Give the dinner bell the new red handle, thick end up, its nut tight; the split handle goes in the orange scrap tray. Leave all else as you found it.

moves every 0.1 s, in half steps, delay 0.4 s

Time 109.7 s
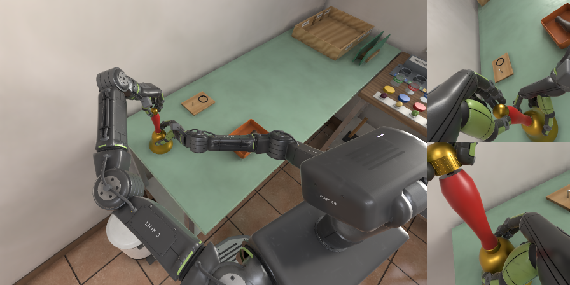C555 R460702395420560500499500600056t515509625i524578625m506582625r490542556l478542551e574675367 L459664392499600501440500420020t517470624i522435626m503435626r487441621l473439609e456634304

L506498499500466498500i500499500m501500500r500495500
L504496499500442500500t499502501r500495500
L504498499500422500500l500499500
L506496499502412500500
L506496501501410498500t499500500
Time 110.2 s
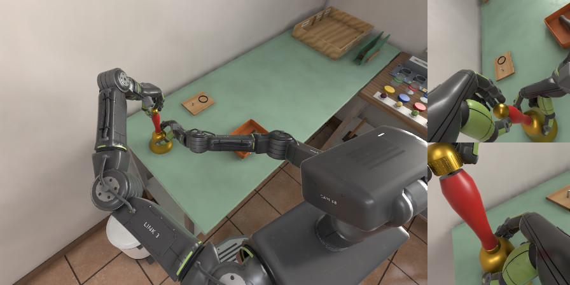C555 R460701395420560500499500600056t515509625i524578625m506582625r490542556l478542551e575675367 L459664392499600500446500416025t516472624i522433626m503432625r487435621l473432609e455634303

L507498502501408498500i499500500
L507498502500400498500
L507498502500392498500
L505496503500388500500
L502498501500388500500t500497500i500503500m500503500r500502500l500502500e570478576
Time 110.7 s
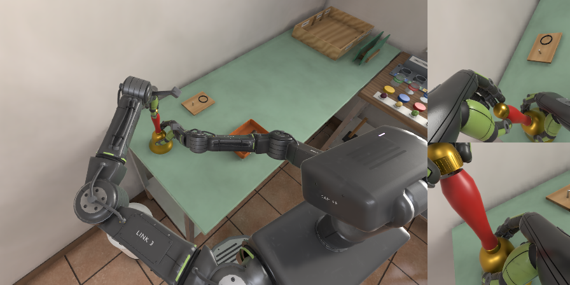C555 R460702395420560500499500600056t515509625i524578625m506582625r490542556l478542551e575674366 L459664393500600500517500402028t515474625i522432626m504432626r487432621l472430609e450631295

L504498501500404500500t500494500i500505500m500506500r500504500l500505500
L504498499498426500500i500506500r500504500l500505500
L503498497498456500500t500495500i500506500m500503500r500504500l500505500
Lt500498499i500502499m500502499r500507500l500506500
L503500497500514500500t501492497i500504498m500504498
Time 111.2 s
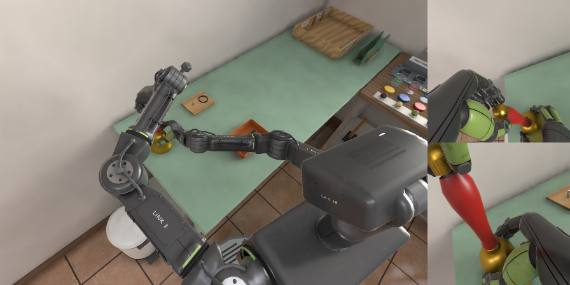C555 R460702395420560500499500600056t515509625i524578625m506582625r490542556l478542551e575674366 L459664394500600501592501460025t515473625i521433626m504433626r487432621l472431609e460625308

L503500495500540500500t502486495i500507497m500506497
L503498495500568500500t502483494i500509497m501507497
L503496495498594500500e439508441
L501496494498608500500t499486496
L501496494500612500500
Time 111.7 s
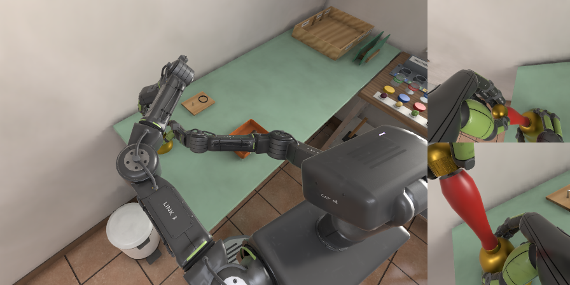C555 R460701394420560500499500600056t515509625i524578625m506582625r490542556l478542551e575674366 L460664394499600501597501477018t515469624i521437625m504435626r487441621l472439609e468625314

L501496496500608500500t498486496
L499496496500602500500e479522472
L499496496502596500500
L497496497502594500500
L498496499500592500500
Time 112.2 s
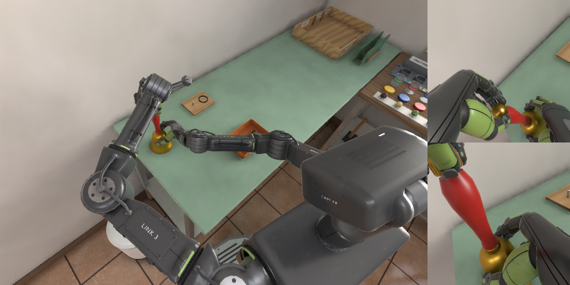C555 R460701394420560500499500600056t515509625i524578625m506582625r490542556l478542551e575675366 L460664393499600499543500410016t517467624i522437625m504435625r487442621l472440609e453628299

L500498500500580500500
L502498500502564500500t498489496i499507498m500506498
L501498498502538500500t499496499i500503500m500502500
L501498498500510500500t500501500i500499500m500499500r500499500l500499500
L502496500500482500500t500503500i500497500m500497500r500497500l500497500
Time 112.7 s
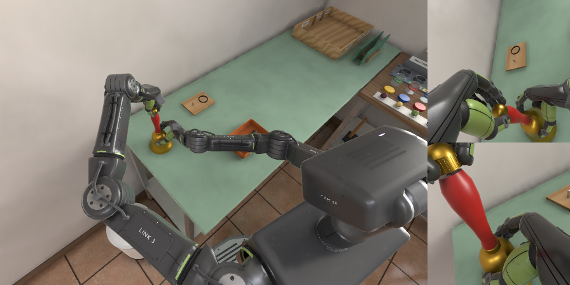C555 R459701394420560500499500600056t515509625i524578625m506582625r490542556l478542551e574674366 L459664392499600499460499409016t517467624i522437625m504435625r487442621l472440609e452634298

L502498500500458500500t500503500i500496500m500496500r500495500l500495500e479500472
L502498500500434500500i500497500m500497500
L506496499502416500500t500501500m500499500r500498500l500498500
L508496500501408498500t500502500r500498500l500498500
L507496502501408498500t499502500i500501500r500496500l500497500
